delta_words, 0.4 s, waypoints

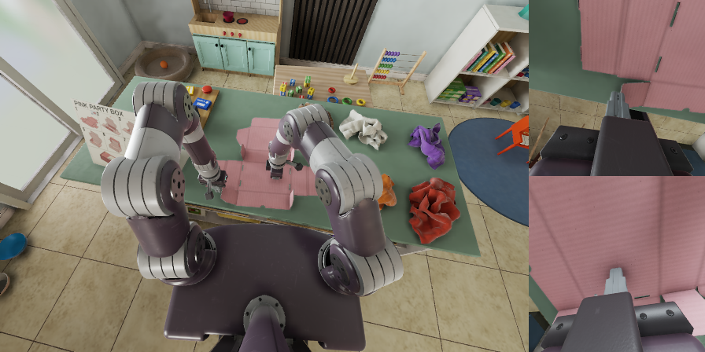R 53 827 436, 0 100 1, 10 -1 99, 0. L -190 777 355, 0 100 0, 99 0 -14, 0. Base. Head 3 62. Camera 842, 0 88 47, 100 0 0

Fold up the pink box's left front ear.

R right 1 down 11 near 1 tipaway 0 L left 12 down 24 near 3 tipnear 1 ccw 3 open 5 B500500500
